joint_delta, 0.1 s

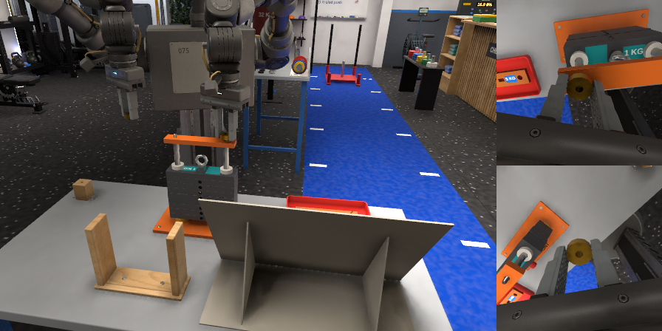R joints 137 33 -114 127 -69 32 -123, 413 -224 305, 0 0 -100, -82 -57 0, 29. L joints 130 -7 -130 82 -50 45 -40, 545 10 280, 0 0 -100, -66 -75 0, 29. Torso joints 774. Base. Camera 1349 -108 591, -88 19 -44, 21 98 1

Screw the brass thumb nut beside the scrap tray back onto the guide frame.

R500500500499500500499495 L505496489502517502185491 B500500500
